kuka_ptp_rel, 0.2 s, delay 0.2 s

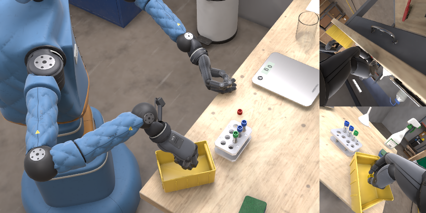R joints 89 99 -80 122 60 -72 62, 433 -530 67, 0 -1 -100, 83 -56 0, 7, tips 17 35 123, 25 60 125, 6 56 125, -14 43 56. L joints 82 -7 -97 54 -2 2 -22, 659 -237 30, 88 -48 -3, 46 82 33, 0, tips 27 -50 119, 25 -60 123, 6 -32 82, -13 -48 117. Torso joints 304. Camera 314 -1375 1409, 5 62 -78, 98 -17 -7

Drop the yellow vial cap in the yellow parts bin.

R: GRIP(6.1)
R: SET_thumb({thumb_x -2.0, thumb_y -14.2, thumb_z 4.1})
R: SET_index({index_x 1.0, index_y 11.1, index_z 3.1})
R: SET_middle({middle_x 0.0, middle_y 7.1, middle_z 2.2})
L: GRIP(0.2)
